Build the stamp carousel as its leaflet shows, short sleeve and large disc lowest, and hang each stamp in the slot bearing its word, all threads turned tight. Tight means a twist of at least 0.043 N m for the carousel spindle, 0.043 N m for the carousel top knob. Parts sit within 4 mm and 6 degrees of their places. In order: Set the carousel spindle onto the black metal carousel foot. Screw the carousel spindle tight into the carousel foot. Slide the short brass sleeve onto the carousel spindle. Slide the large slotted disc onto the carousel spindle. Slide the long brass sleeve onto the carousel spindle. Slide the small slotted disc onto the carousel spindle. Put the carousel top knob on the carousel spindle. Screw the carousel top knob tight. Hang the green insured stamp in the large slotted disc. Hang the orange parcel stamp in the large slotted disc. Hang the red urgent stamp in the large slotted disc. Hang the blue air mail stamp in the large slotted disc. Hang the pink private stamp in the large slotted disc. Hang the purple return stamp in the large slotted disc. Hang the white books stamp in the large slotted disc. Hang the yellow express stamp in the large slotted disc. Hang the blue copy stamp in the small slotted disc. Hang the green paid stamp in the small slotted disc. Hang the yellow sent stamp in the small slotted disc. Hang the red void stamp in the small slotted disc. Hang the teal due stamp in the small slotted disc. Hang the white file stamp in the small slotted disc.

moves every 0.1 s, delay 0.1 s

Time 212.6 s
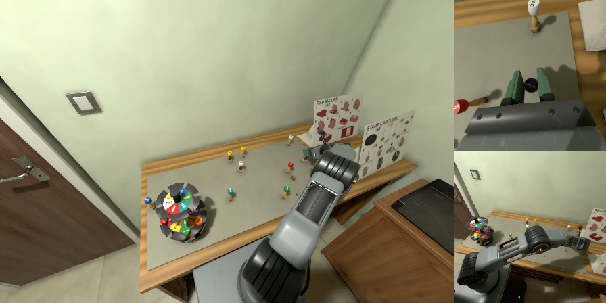C542 R612649417466564569590500544025e576585324

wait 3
R500496500
R499491499
R493483494500497500500
R484477488500494500500
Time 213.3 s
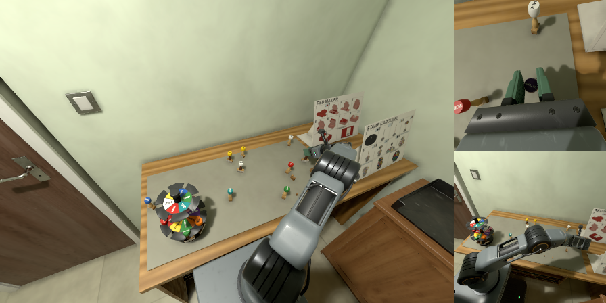C542 R612647417466564569590500544024e576583324

R473471482500491500500
R464468477500488500500
R458467473500485500500
R456468471500484501500
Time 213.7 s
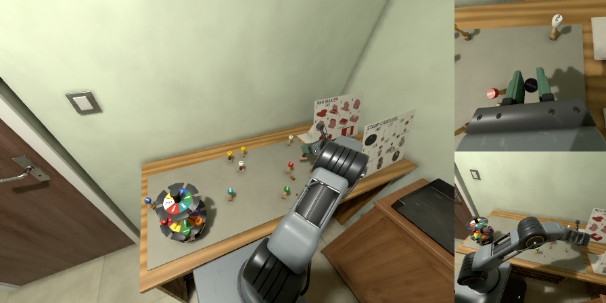C542 R601635410458564565584499555024e570570319

R455468471500484501500
R454468471500484501500
R453472470500482501500
R453479469499481501500
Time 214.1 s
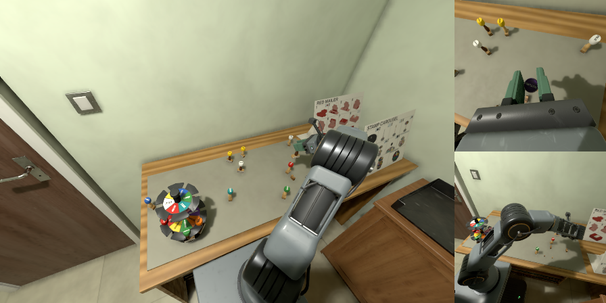C542 R582621397444563554569499573024e560556310

R451489467499478500500
R449496464500476500500
R449501463500475501500
R449503463499474501500
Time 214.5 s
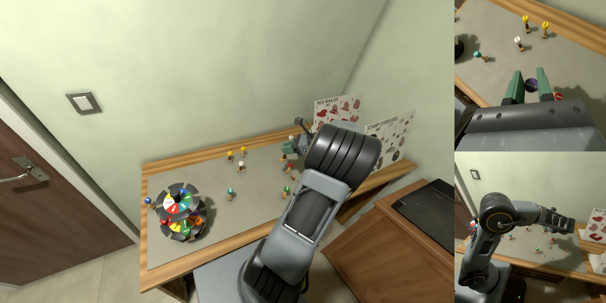C542 R560615382430563534543499590024e550548302

R449503463499474500500
R449503463500474500500
R450503463500474500500
R450504463499474500500
